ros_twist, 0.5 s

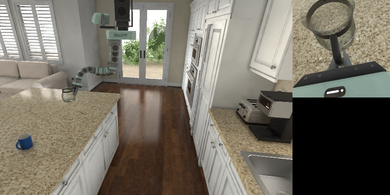R 590 142 1036, 22 45 -86, 90 -43 1, 16. Base. Camera -219 1932 1784, -3 -92 -40, -100 2 3

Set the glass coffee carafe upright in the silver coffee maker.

twist: {linear: {x: -0.001, y: 0.000, z: 0.013}, angular: {x: 0.01, y: 0.00, z: 0.00}}
gripper: {position: 0.000}
cmd_vel: {linear: {x: 0.000, y: 0.000}, angular: {z: 0.000}}
